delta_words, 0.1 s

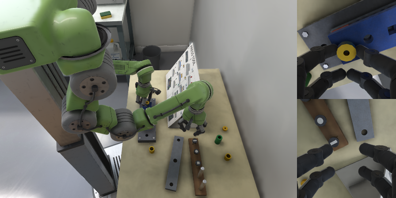R 155 776 458, 0 100 0, -89 0 46, 35, tips 18 -26 146, 18 25 146, -18 25 146, -18 -26 147. L -68 849 683, -6 100 3, -43 0 -90, 20, tips 18 17 147, 18 -18 147, -18 -8 143, -18 8 143. Base. Camera 927, -4 77 64, 100 5 0

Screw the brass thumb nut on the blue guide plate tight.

R right 0 close 1t500500500i500500500m500500500r500501499 L right 5 away 5 cw 22 close 15t500494498i501513496m500500500r500500500 B500500500
